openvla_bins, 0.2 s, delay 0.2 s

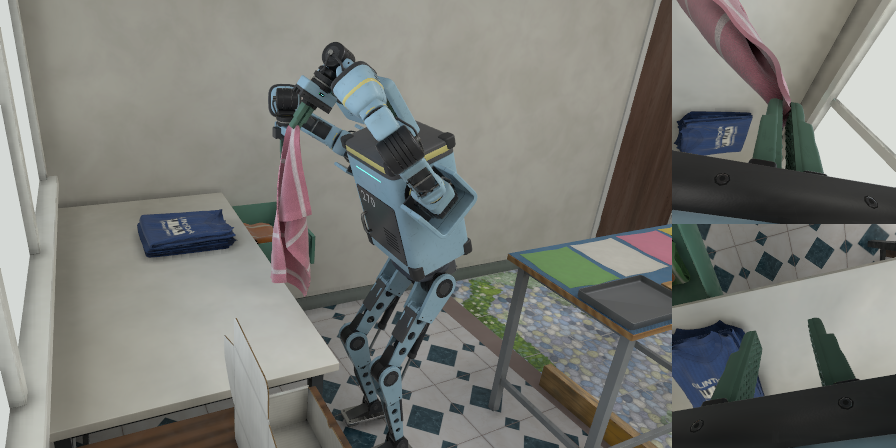R -175 -227 1883, -5 92 40, 43 38 -82, 42. L -110 -270 1473, -56 80 20, -67 -30 -68, 5. Base. Camera 1769, 6 -91 -40

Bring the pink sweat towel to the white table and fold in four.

128 128 128 128 128 128 97 128 128 128 128 128 128 16 128 128 128
